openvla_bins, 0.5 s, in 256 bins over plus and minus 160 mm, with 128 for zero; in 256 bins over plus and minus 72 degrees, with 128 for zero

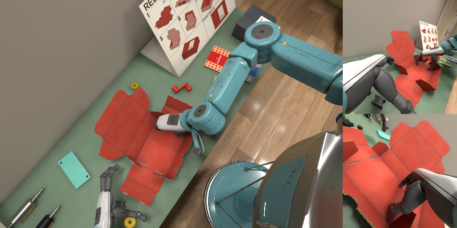R -9 60 776, -1 32 95, -96 -27 8, 37, tips 15 11 124, 15 83 125, 6 44 73. L -113 224 655, 64 -19 74, 54 80 -27, 96, tips 15 36 107, 21 -130 107, 4 -130 109. Base. Camera 770, 0 -32 -95

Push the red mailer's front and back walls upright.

128 128 128 128 128 128 104 128 128 128 128 128 128 128 128 128 118 115 162 133 142 117 255 128 124 131 128 131 131 128 131 130 128 128 128
